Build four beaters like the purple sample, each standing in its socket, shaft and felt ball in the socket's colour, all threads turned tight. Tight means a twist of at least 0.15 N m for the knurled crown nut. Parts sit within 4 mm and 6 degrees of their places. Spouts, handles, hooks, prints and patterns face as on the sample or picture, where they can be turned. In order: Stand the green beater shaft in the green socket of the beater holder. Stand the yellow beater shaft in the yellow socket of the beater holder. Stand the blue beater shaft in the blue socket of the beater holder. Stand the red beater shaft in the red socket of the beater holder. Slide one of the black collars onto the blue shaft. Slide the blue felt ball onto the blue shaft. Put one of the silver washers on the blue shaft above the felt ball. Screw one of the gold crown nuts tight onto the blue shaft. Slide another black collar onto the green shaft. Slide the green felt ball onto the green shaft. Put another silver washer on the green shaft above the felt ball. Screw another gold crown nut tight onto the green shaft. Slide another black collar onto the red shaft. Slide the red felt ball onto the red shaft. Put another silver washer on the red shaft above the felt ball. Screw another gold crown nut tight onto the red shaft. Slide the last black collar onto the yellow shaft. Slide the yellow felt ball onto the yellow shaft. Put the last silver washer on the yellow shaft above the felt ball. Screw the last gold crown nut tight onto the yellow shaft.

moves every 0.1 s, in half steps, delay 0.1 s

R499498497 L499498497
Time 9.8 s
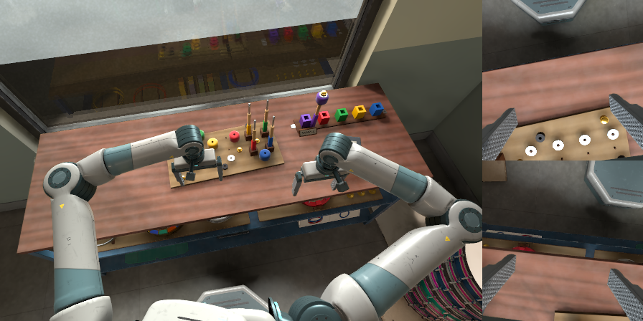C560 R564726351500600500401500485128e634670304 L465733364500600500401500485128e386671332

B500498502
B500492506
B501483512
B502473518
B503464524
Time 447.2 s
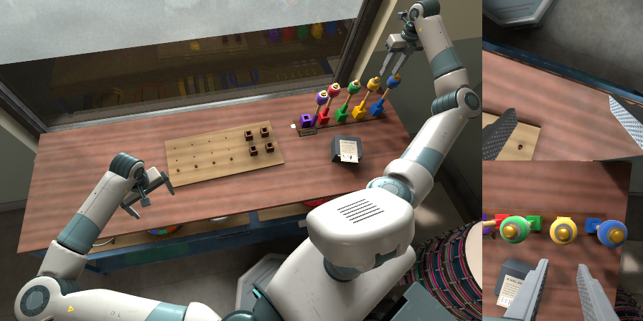C560 R653716480499600499600501508040e665673400 L425733342500600500422500438128e396671262

R495574528
R500562511
R499544502
R501530498
R499516497
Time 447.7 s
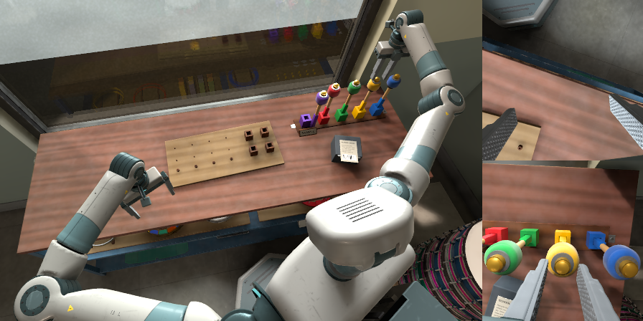C560 R652728484500600499600500508040e663676401 L425733342500600500422500438128e396671262

hold
hold
R499498497500500500460
hold
hold
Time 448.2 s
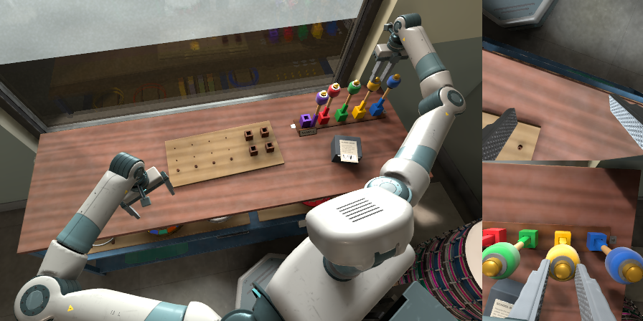C560 R652729484500600500600500508022e663676401 L425733342500600500422500438128e396671262

hold
hold
hold
R500498496502544501500
R500498496502588501500
R502498496502626501500
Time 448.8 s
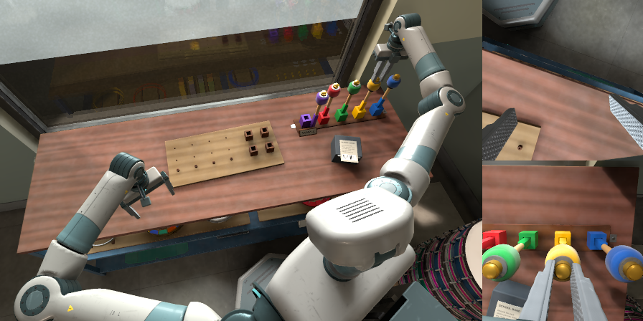C560 R652729484500600500600500492023e664676401 L425733342500600500422500438128e396671262

R501498498500634500500
R501498498500600500500
R499498497500558500500
R500498496
hold
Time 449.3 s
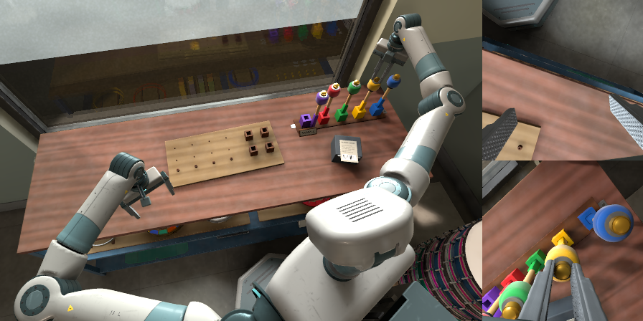C560 R652729484500600500577500436023e663677401 L425733342500600500422500438128e396671262

hold
hold
R502498496500546500500
R502498496500590500500
R502498496500626500500
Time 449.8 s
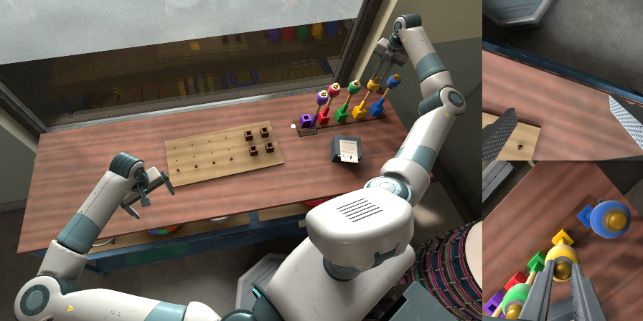C560 R652729484500600500564500423023e664677401 L425733342500600500422500438128e396671262

R500498496499632497500
R500498496499600497500
R500496496500560500500
R500496496500524500500
hold
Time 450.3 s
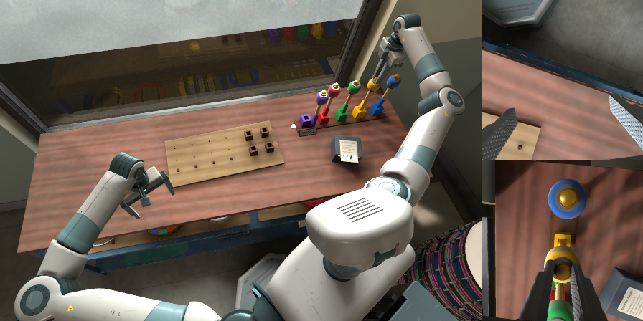C560 R652730484500600500509500400022e664677401 L425733342500600500422500438128e396671262

hold
hold
R500496496500502500518
hold
hold
hold
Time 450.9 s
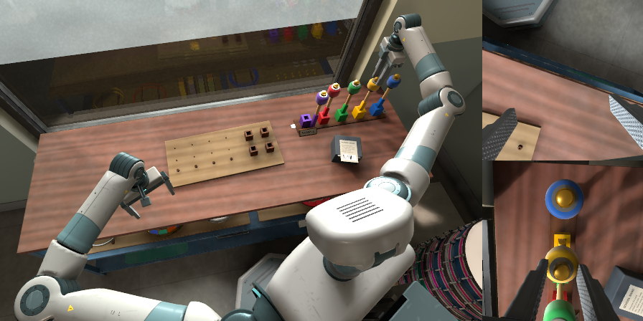C560 R652729484500600500507500400040e664677401 L425733342500600500422500438128e396671262

R499498497
hold
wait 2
R500478496
R500456494
R502426486
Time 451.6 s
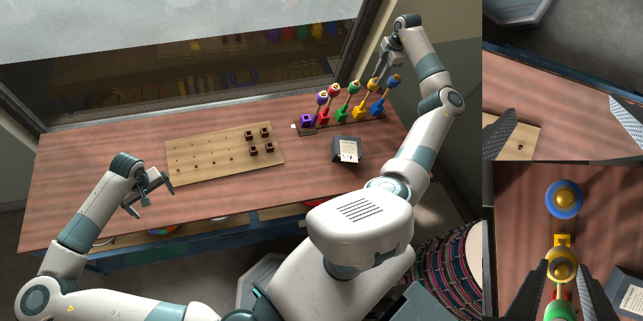C560 R652727484500600500507500400040e663677401 L425733342500600500422500438128e396671262

R503408471
R509404445
R514410422
R517430410
R516452414
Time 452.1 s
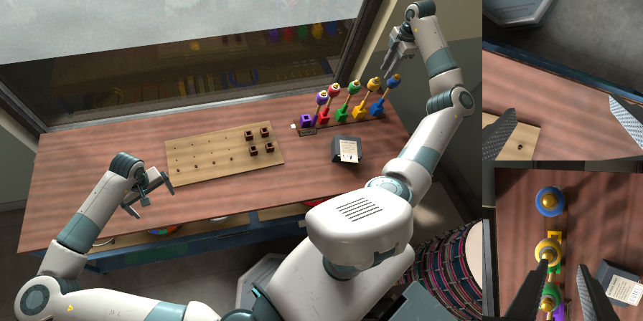C560 R654711474500600501507500400040e670672395 L425733342500600500422500438128e396671262

R510472437
hold
hold
hold
hold
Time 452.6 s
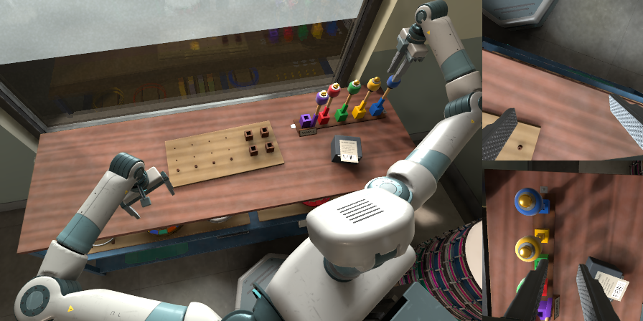C560 R655707467500600500507500400040e676669389 L425733342500600500422500438128e396671262

hold
hold
hold
hold
hold
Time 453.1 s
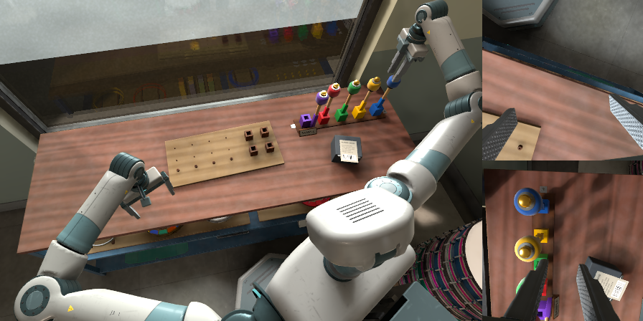C560 R655707467500600500507500400040e676669389 L425733342500600500422500438128e396671262

hold
hold
hold
hold
hold
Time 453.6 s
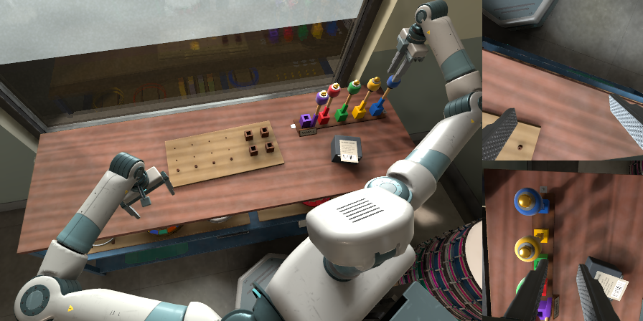C560 R655707467500600500507500400040e676669389 L425733342500600500422500438128e396671262

done
